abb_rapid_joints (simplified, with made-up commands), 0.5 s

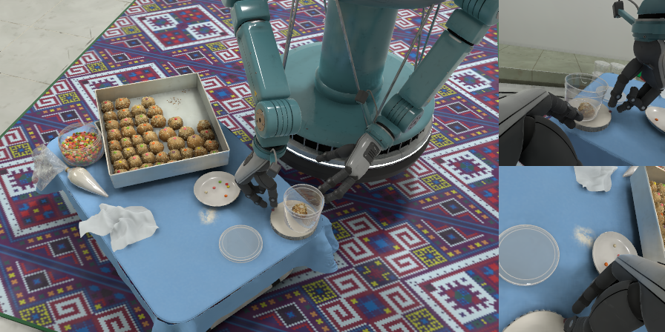R joints 28 -1 -32 62 -8 -71 130, 428 -102 34, 4 45 -89, -8 -89 -45, 1, tips 15 35 125, 16 58 125, 6 44 75. L joints 12 0 -36 42 5 30 51, 325 -9 38, 12 -76 -64, -99 -16 0, 95, tips 15 8 124, 21 -102 125, 4 -102 126. Torso joints 24. Camera 1102 39 851, -67 -18 -72, -28 96 2
T_ROB_R: MoveAbsJ [28.1,-0.7,-31.8,62.5,-8.2,-70.5,129.9], v10, fine, tool0;
T_ROB_R: g_MoveTo 1.2;
T_ROB_R: Set_thumb [15.0,34.7,124.6];
T_ROB_R: Set_index [15.8,57.9,125.5];
T_ROB_R: Set_middle [6.2,43.8,74.6];
T_ROB_L: MoveAbsJ [12.0,0.4,-35.7,41.6,5.2,30.2,51.3], v10, fine, tool0;
T_ROB_L: g_MoveTo 95.3;
T_ROB_L: Set_thumb [14.6,8.3,124.1];
T_ROB_L: Set_index [21.5,-102.1,125.4];
T_ROB_L: Set_middle [4.0,-101.8,125.5];
Set_torso [24.4];

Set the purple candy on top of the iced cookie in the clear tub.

T_ROB_R: MoveAbsJ [29.1,-2.0,-32.0,59.7,-8.6,-69.4,130.3], v30, fine, tool0;
T_ROB_R: Set_thumb [14.9,34.7,124.7];
T_ROB_R: Set_index [15.4,58.4,125.6];
T_ROB_R: Set_middle [6.2,43.6,74.8];
T_ROB_L: g_MoveTo 95.2;
T_ROB_L: Set_thumb [14.6,8.4,124.6];
T_ROB_L: Set_index [21.5,-102.2,125.7];
T_ROB_L: Set_middle [4.0,-101.2,125.4];
